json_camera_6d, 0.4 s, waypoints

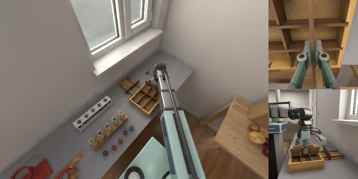R 173 -19 924, 0 55 84, 65 -64 42, 5. Base. Head 44 57. Camera 856, 0 -55 -84
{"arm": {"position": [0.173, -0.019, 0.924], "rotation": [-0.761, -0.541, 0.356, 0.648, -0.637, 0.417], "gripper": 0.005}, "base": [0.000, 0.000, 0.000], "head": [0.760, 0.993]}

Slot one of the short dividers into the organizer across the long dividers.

{"arm": {"position": [0.173, -0.013, 0.933], "rotation": [-0.761, -0.542, 0.356, 0.648, -0.637, 0.417], "gripper": 0.000}, "base": [0.000, 0.000, 0.000], "head": [0.759, 0.992]}
